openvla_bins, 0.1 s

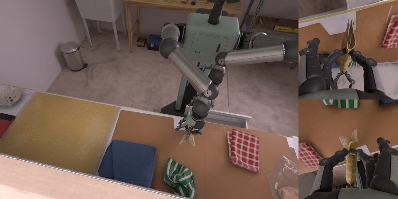R 232 176 1019, -1 62 79, -88 -38 29, 0, tips 0 -8 143, 23 77 145, 0 9 142, -23 78 145. L 324 47 1115, -14 79 60, 89 37 -28, 1, tips 0 9 144, 23 -77 145, 0 -9 146, -23 -77 145. Base. Camera 1979, 1 -61 -79

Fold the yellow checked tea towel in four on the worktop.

127 125 130 128 134 134 0 128 128 128 128 128 128 128 128 128 128 128 128 132 127 128 128 133 134 0 128 128 128 128 128 128 128 128 128 128 128 128 128 128 128
